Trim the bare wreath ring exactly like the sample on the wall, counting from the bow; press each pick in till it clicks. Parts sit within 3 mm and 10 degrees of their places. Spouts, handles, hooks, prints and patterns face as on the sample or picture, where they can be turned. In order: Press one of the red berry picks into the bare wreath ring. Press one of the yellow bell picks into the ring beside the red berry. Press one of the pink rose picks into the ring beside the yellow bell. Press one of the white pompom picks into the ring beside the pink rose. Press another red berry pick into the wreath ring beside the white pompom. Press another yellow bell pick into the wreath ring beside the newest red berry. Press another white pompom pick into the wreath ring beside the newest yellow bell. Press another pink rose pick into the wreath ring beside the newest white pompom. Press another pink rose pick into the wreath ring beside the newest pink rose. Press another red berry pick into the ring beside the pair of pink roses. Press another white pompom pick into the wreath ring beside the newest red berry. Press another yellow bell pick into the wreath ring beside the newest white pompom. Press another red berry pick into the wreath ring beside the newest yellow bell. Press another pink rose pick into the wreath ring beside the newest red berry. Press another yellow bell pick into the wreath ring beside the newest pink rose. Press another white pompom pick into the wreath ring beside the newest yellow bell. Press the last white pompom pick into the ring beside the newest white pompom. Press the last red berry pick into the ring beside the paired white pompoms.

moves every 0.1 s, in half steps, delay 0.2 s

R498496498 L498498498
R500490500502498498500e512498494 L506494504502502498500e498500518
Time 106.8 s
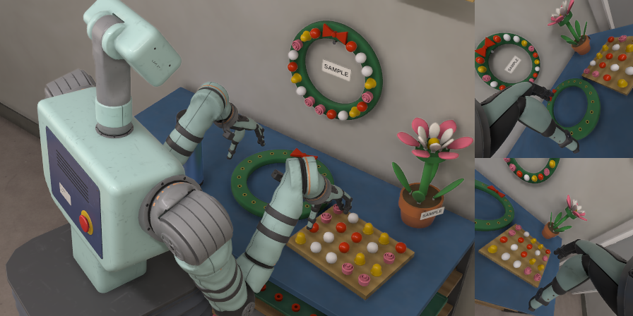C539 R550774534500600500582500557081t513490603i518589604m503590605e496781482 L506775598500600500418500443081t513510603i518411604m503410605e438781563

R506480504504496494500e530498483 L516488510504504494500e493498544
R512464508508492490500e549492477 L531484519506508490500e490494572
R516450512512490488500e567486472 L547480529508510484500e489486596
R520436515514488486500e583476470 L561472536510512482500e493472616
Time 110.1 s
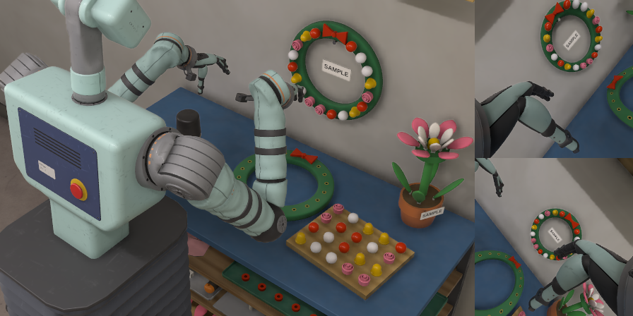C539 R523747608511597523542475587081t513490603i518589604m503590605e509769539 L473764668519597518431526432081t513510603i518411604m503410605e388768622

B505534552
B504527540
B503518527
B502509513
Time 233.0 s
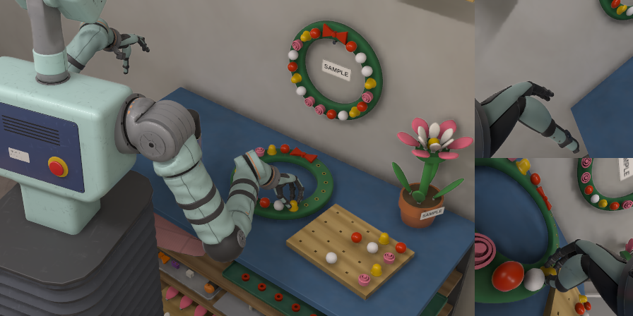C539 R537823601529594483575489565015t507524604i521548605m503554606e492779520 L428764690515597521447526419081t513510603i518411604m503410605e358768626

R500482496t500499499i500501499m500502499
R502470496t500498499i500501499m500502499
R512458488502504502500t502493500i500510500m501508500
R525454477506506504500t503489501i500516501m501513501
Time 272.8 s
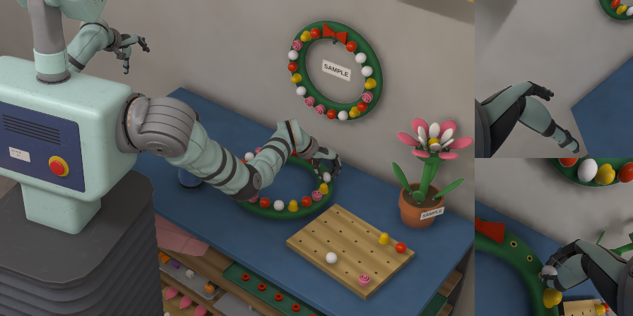C539 R564822627512599493597489522015t513524604i520551605m505553606e502768558 L428764690515597521447526419081t513510603i518411604m503410605e358768626

R498500498t501522492i498488496m500489495
R498504500t502527488i497485494m499486493
R498508500t502528488
R498508498t503529488i497484494m499484493
R498508498t503531485i497482493m499483492
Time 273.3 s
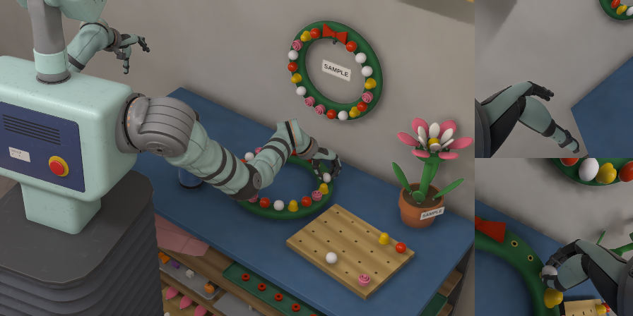C539 R564823627513599493597489522013t513526604i519551605m505553605e502768559 L428764689515597521447526419081t513510603i518411604m503410605e358768626

R498510496t504535481i497480491m499481490
R498514496t505538478i498478489m499480489
R500516496t505537479
R498518498t503536479m499481490
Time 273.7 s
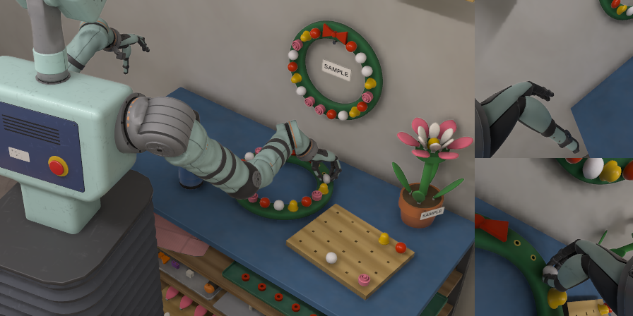C539 R564824627513599493597489522012t514527603i520551605m504551605e502768559 L427764689515597521447526419081t513510603i518411604m503410605e358768626

R498524496
R498528496t504537479i497479490
R500500498
hold
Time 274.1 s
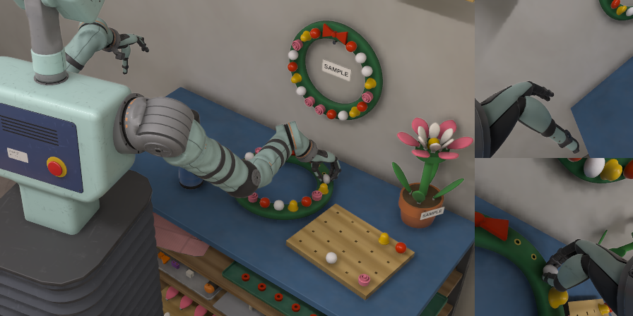C539 R564825627514599494597488522011t514527603i519550605m505551604e502767560 L427764689515597522447526419081t513510603i518411604m503410605e358768626

R502502498500500500500
hold
R500502498
hold
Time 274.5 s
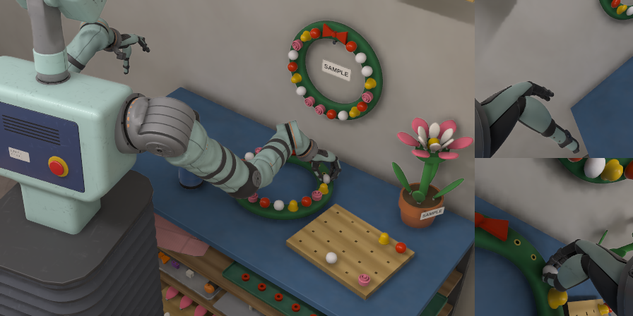C539 R564824627513599493597489522011t514527604i520550605m505551604e502768560 L427764690515597521447526419081t513510603i518411604m503410605e358768626

R498502496t502521492i498489496m499490496
R498500496t501500500i500500501m500499500
Rt500499500i500501500m500501500
R498498498t500499500i500501500m500501500
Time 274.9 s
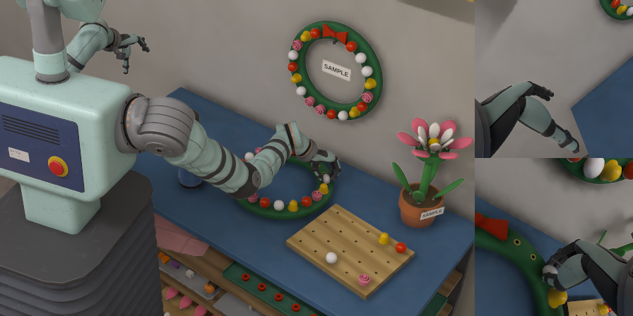C539 R564824627513599493597489522013t514526604i520551606m505552605e502768559 L427764690515597521447526419081t513510603i518411604m503410605e358768626

R498490498t500499499i500501499m500501499
R498478498t500499499i500502499m500502499
R498462488500502500500t499493500i500508499m500508500
R497448472500506500500t498487500i500514499m500514500
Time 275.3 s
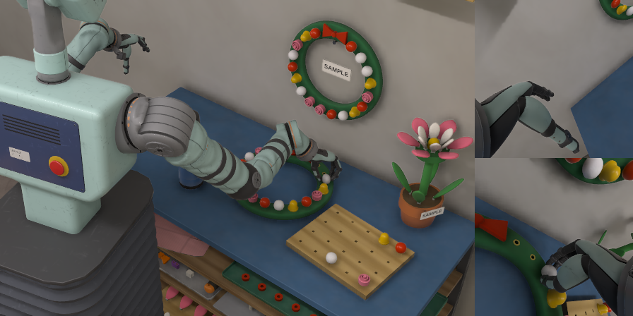C539 R564823627513599493597489522020t515522604i520554605m505554604e501768559 L428764690514597521447526419081t513510603i518411604m503410605e358768626

R495454448500510500500t498485501i500516500m500515501
R494468424500512500500t499490500
R491482408500514500500t500496500
R493490402500514500500i500501500e480524431
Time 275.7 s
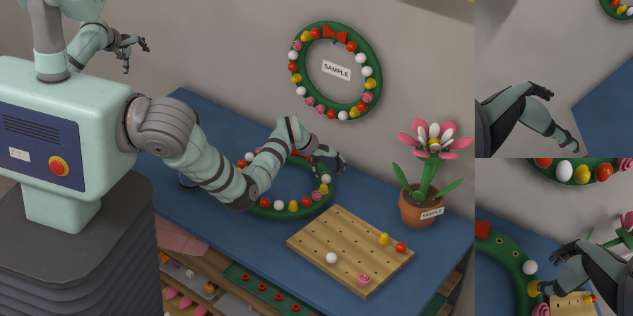C539 R563814616512599493598489516048t513509604i520569605m505570605e499773549 L428764689515597521447526419081t513510603i518411604m503410605e358768626

R493496402498514500500e482520430
R493498402498514500500e478516435
R491498402500514500500e474514435
R491498402500514500500
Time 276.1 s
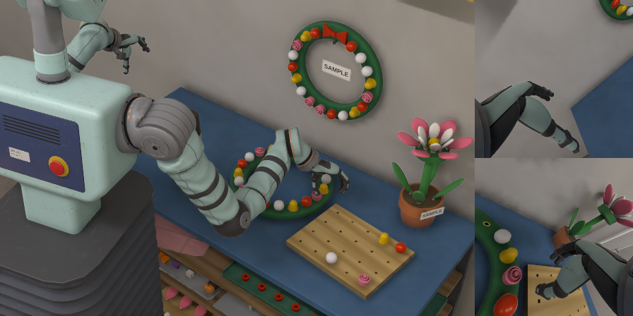C539 R562813595511599492599489505051t513508604i520571605m505571605e494778534 L428764689515597521447526419081t513510603i518411604m503410605e358768626

R491500400498514500500
R491500402498514500500
R493502404498512500500
R493506404500512500500e476494437
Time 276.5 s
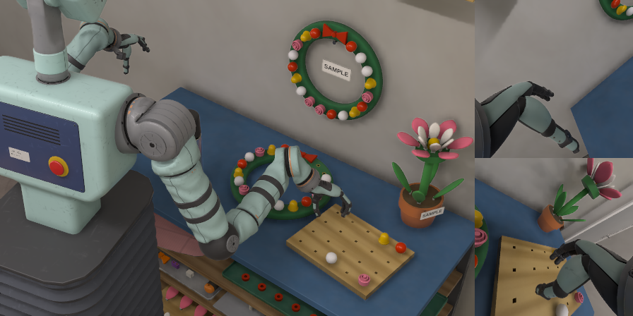C539 R560813571510599490599489494051t513508604i520571605m505571605e487780519 L428764689515597521447526419081t513510603i518411604m503410605e358768626

R494512412500514500500e478492443
R494518432498512500500e483494460 L498498498
R495520456498508500500
R497516478500506500500
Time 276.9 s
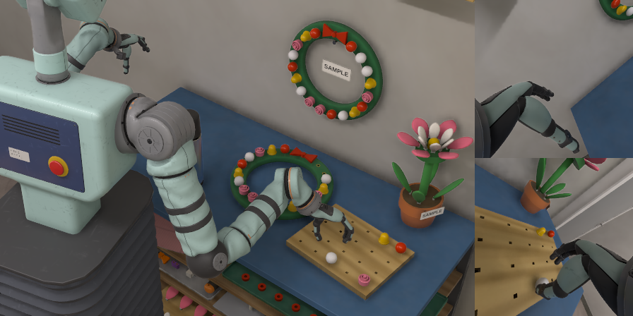C539 R559816555509599489598489486051t513508604i520571605m505571605e482779507 L428764689515597521447526419081t513510603i518411604m503410605e358768626

R498508492
R498502496
hold
hold
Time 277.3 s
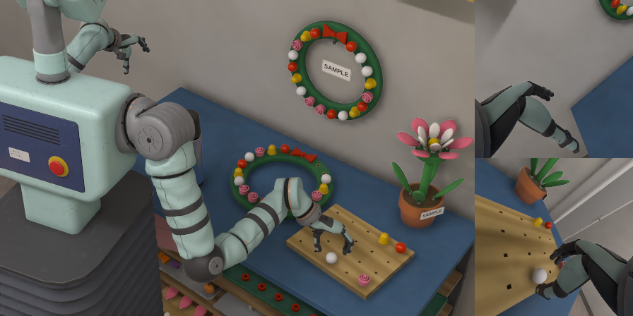C539 R559819552509599489598489483051t513508604i520571605m505571605e481779505 L428764690514597521447526419081t513510603i518411604m503410605e358768626

R498510500t500504500i500497500m500497500
R498522500t500506500i500494500m500495500
R498522500
R500518500t500505500i500495500m500495500
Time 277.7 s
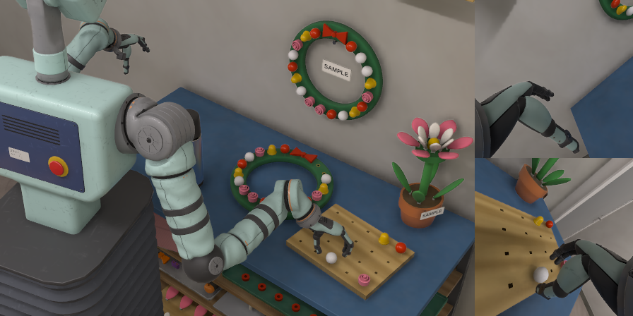C539 R559822552509599489598489484045t513510604i520568605m505569605e481779505 L428764689515597521447526419081t513510603i518411604m503410605e358768626

R500512500t500504500i500495500m500495500
R498506498t500504500m500495500
Rt500503500i500496500m500495500
Rt500503500i500496500m500495500
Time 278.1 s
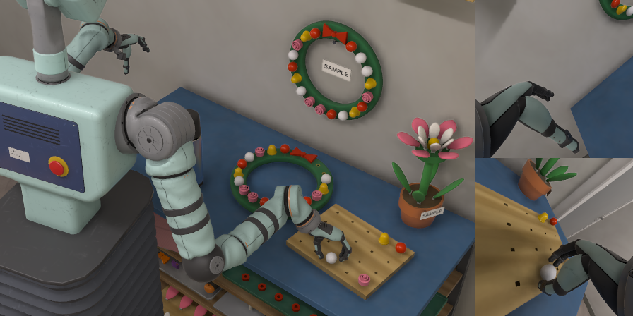C539 R559825552509599489598489484034t513516604i520562605m505563605e481779506 L428764689514597521447526419081t513510603i518411604m503410605e358768626

Rt500503500i500496500m500495500
Rt499503500i500496500m500495500
Rt499504500i500496500m500495500
Ri500496500m500497500
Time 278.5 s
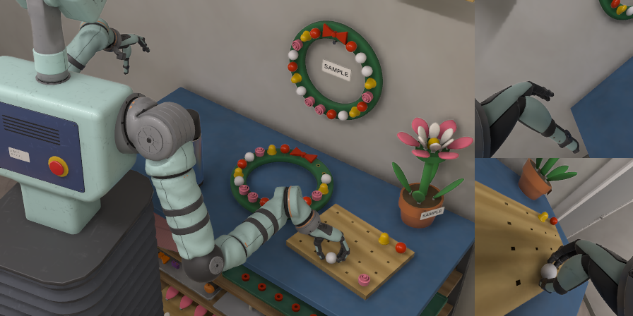C539 R559825552509599489598489484026t513519604i520558605m505557605e481779506 L428764689514597521447526419081t513510603i518411604m503410605e358768626

R498494500t500499500i500501500m500499499
R498490500t501508498i499497499m500495498
R498478500t502516496i499493498m500492497
R498466500t502522493i499490497m500490496
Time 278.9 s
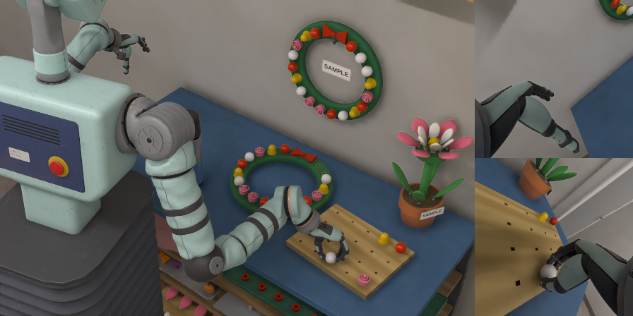C539 R559825552509599489598489484024t513520604i520556605m505555605e481779506 L428764689514597521447526419081t513510603i518411604m503410605e358768626

R498452510500494500500m500490496
R501442526500488500500t501520494i498489497m500489496e516498506
R501448554500484500500m499488496e527500523
R502462582500482500500e531504547
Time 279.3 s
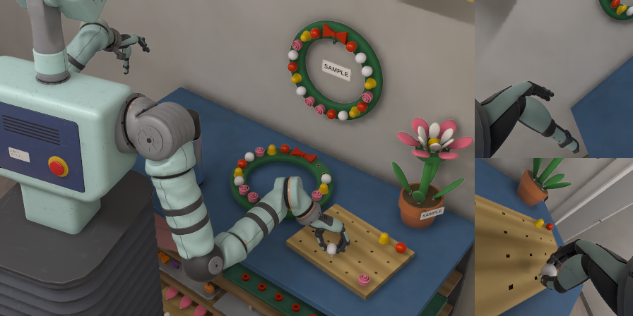C539 R559815555509599490599489488018t513524604i520554605m505554605e482779506 L428764689514597521447526419081t513510603i518411604m503410605e358768626

R505476594500482500500e534504557
R505486598500482500500e534500559
R503490598500482498500e534496559
R503494596500480498500
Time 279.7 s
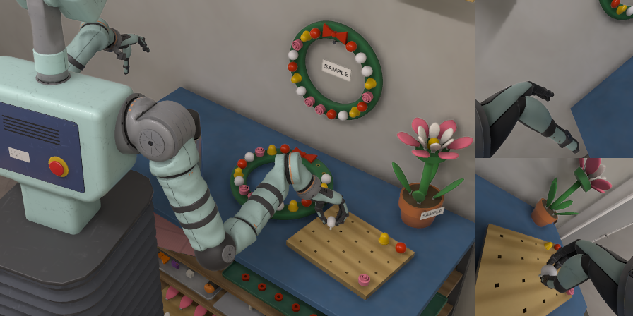C539 R560810575511599490599490502016t513524604i519553605m504552605e489779518 L428764690514597521447526419081t513510603i518411604m503410605e358768626

R505496596502480500500
R505496598502482500500
R503496598502482500500
R503496598502480500500
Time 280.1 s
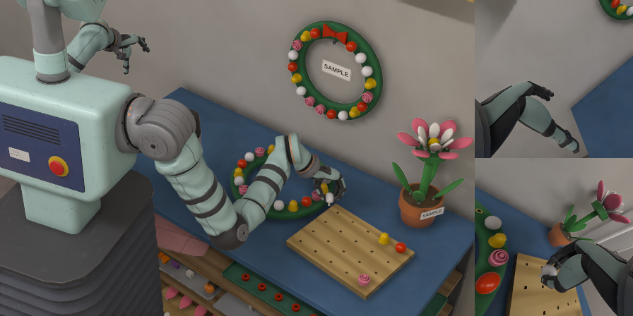C539 R561810597512599492598489516016t513524604i519553605m504552605e495777532 L428764689514597522447526419081t513510603i518411604m503410605e358768626

R503496596502480500500e532474565
R503498596502482500500e532470567
R505504596502482500500
R505510592502482500500
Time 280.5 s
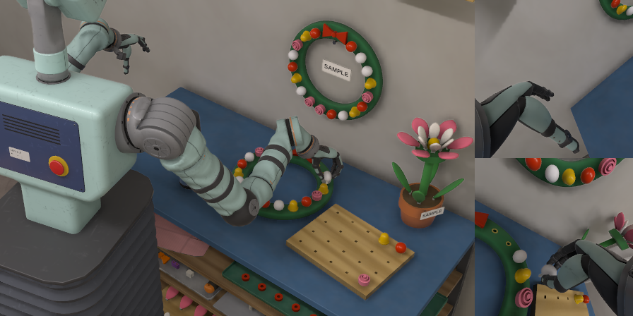C539 R562810619513599494595489530016t513524604i519553605m504552605e502772547 L428764689514597521447526419081t513510603i518411604m503410605e358768626

R502516574500482500500
R499522550502484500500
R499522526502490500500t500519493m500491496
R498516506
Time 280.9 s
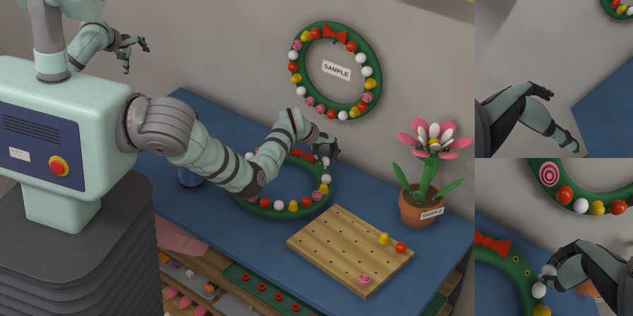C539 R563815635514599495590489541016t513524604i519553605m504552605e505765560 L428764690515597521447526419081t513510603i518411604m503410605e358768626

R498508498t499515495i500493498m501493497
Rt499512497i500495499m501494498
Rm500494497
hold
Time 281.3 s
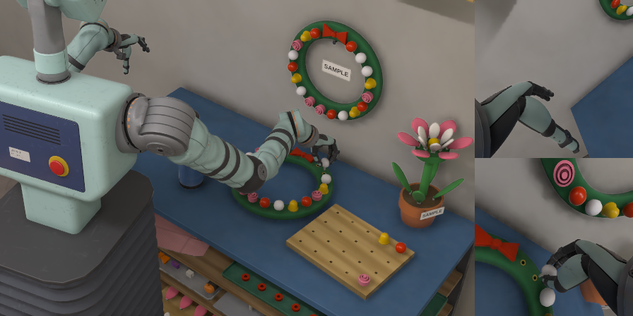C539 R563817637514599496590489543016t512524604i520553605m505553605e505765561 L428764689515597521447526419081t513510603i518411604m503410605e358768626

Rm499493497
Rt502516496i499492498m500490497
hold
Rt502516495
